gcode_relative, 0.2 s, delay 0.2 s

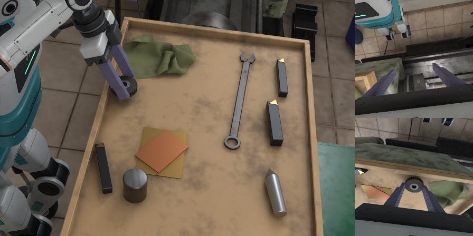R 452 -192 1310, 40 0 -92, 0 100 0, 61. L 406 241 1292, 0 0 -100, 0 100 0, 128. Camera 615 -1110 2221, -2 67 -74, 99 11 7

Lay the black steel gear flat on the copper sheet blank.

T1 G91 G1 X27.1 Y-37.8 Z0.9 A0.0 B0.0 C0.0 S49.9
